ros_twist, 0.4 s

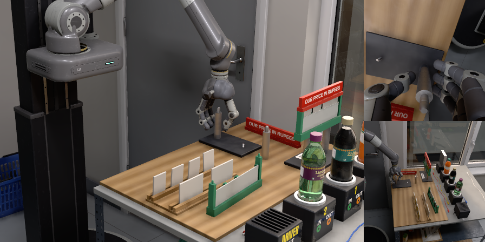R 389 406 82, 0 0 -100, -97 -25 0, 36, tips 0 -31 176, 30 28 178, 0 29 178, -30 27 178. Base. Camera 1774 -1085 865, -68 64 -36, 68 73 1

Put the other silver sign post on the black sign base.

twist: {linear: {x: 0.001, y: 0.000, z: 0.126}, angular: {x: 0.00, y: 0.00, z: 0.03}}
gripper: {position: 0.036}
thumb: {thumb_x: 0.000, thumb_y: 0.000, thumb_z: 0.000}
index: {index_x: 0.000, index_y: 0.000, index_z: 0.000}
middle: {middle_x: 0.000, middle_y: 0.000, middle_z: 0.000}
ring: {ring_x: 0.000, ring_y: 0.002, ring_z: 0.000}
cmd_vel: {linear: {x: 0.000, y: 0.000}, angular: {z: 0.002}}
